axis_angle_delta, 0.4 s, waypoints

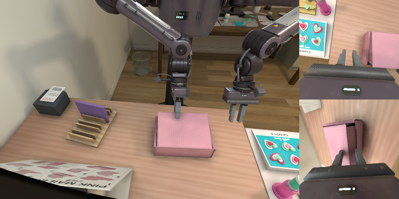R 508 -29 957, 49 3 -87, -87 -5 -49, 38. L 538 194 987, 38 2 -93, 6 -100 0, 20. Base. Camera 970 -85 1498, -70 -9 -71, -11 99 -2

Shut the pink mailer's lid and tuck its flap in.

right position: -1.1 0.0 -1.3; rotation: -0.08 1.00 0.00 15.7; gripper: 6.0
left position: 0.0 0.0 0.0
